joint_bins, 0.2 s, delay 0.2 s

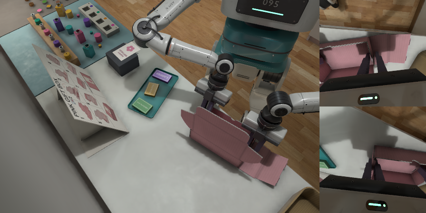R joints 75 29 -103 121 -136 90 -67, 417 -109 30, 42 -11 -90, 26 97 0, 8. L joints 81 31 -100 101 -111 71 -120, 481 97 32, 20 -5 -98, 26 97 0, 22. Torso joints 354. Base. Camera 932 -30 910, -49 -25 -84, -39 92 -5

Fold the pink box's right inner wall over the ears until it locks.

128 128 128 128 128 128 128 8 128 128 128 128 128 128 128 32 128 128 128 128
